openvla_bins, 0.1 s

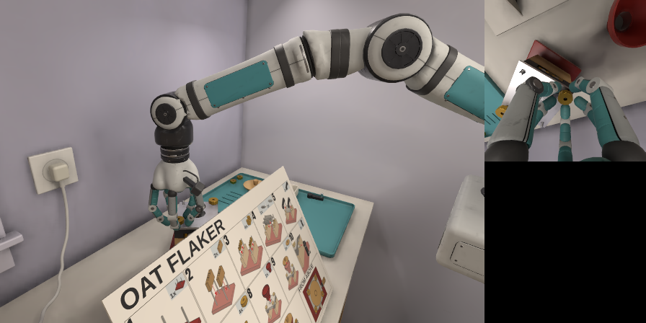R -149 132 627, -4 93 36, -96 -13 25, 32, tips 0 -24 147, 23 -7 146, 14 20 146, -14 20 147, -23 -7 146. Base. Camera 1259, 4 -93 -36

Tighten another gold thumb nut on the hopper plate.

128 128 128 130 91 114 51 128 128 128 128 128 128 128 128 128 128 128 128 128 128 128 128 128 128
